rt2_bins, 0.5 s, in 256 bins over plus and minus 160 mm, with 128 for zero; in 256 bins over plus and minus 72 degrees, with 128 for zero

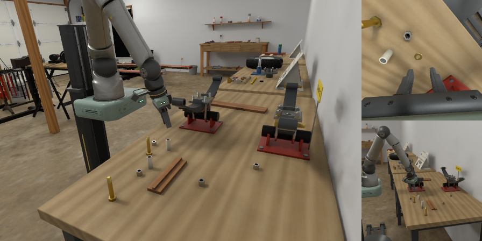R 419 -105 877, 16 16 -97, -69 72 1, 33. Base. Camera 830 -833 1216, -40 84 -37, 91 42 -3

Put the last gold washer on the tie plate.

0 130 122 103 128 128 128 177 128 128 128
